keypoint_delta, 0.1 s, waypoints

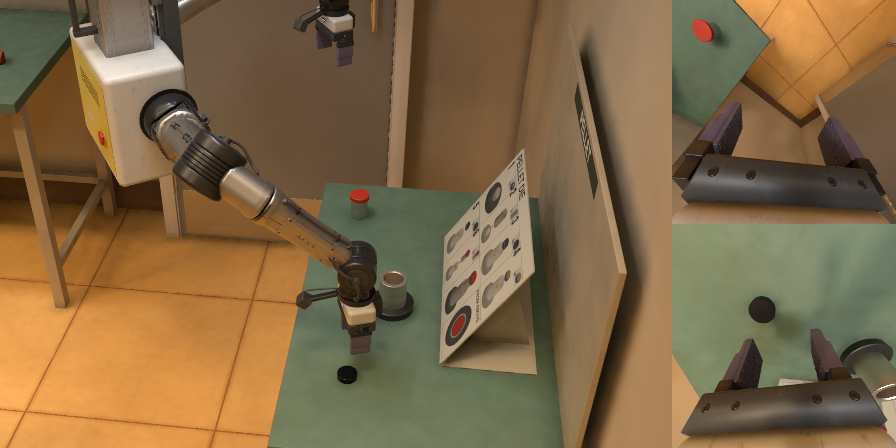R 50 1235 1282, 0 100 0, -22 0 97, 61. L 5 985 2000, 0 100 0, -46 0 89, 94. Camera 2168, 1 60 80, 100 -1 0

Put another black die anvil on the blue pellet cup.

R485529469500499499499500499 L500500500500500501500500501
